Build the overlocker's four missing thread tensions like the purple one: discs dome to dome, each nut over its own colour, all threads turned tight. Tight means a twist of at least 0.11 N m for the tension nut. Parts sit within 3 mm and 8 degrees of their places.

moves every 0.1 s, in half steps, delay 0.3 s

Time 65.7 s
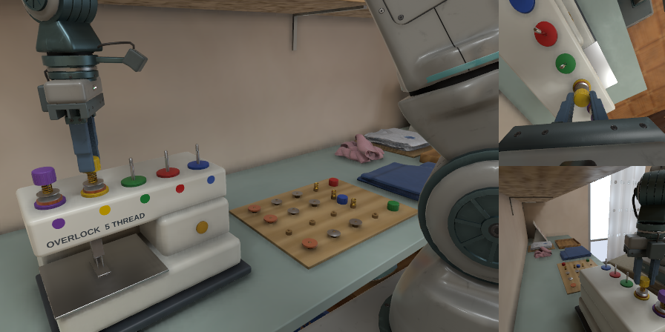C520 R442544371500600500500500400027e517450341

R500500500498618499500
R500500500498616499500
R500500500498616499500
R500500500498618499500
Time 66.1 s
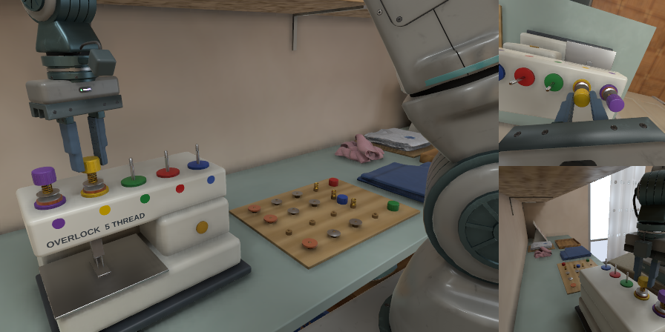C520 R442544371500600501435500424027e516450338

R500500500500618500500e488500474
R500500500500618500500
R500500500500616500500
R500500500500616500500
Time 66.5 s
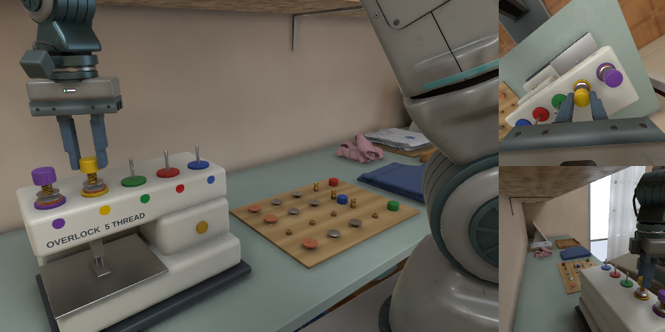C520 R442544371500600500400500506027e513450333

R500500500500616500500
R500500500500618500500
R500502500498618499500
R500502500498618499500
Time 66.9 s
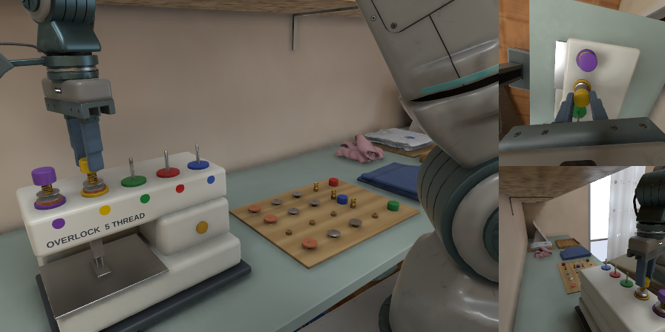C520 R442544371500600500436500577027e511451329

R500502500498592499500
R500500500500550500500
hold
hold
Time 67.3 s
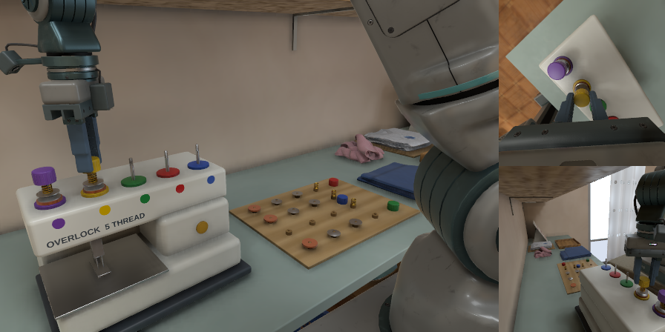C520 R442544371500600500507500600027e509451325

hold
R500500500500500500510
R500500500500500500509
hold
